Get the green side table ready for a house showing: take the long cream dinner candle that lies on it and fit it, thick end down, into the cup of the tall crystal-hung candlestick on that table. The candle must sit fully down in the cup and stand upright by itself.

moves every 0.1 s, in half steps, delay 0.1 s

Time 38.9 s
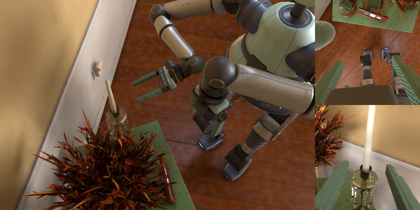C560 R481732398409534476474500597060e505714477 L534689345501600500443500582080e603641330

hold
hold
hold
hold
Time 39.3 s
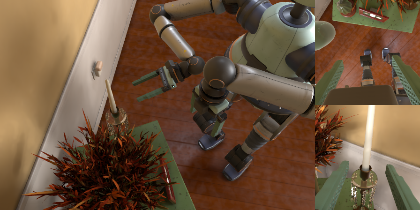C560 R481732398409534476474500597060e505714477 L534689345501600500443500582080e603641330

hold
hold
hold
hold
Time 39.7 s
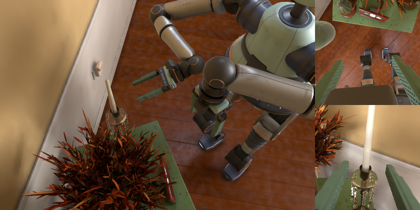C560 R481732398409534476474500597060e505714477 L534689345501600500443500582080e603641330

done
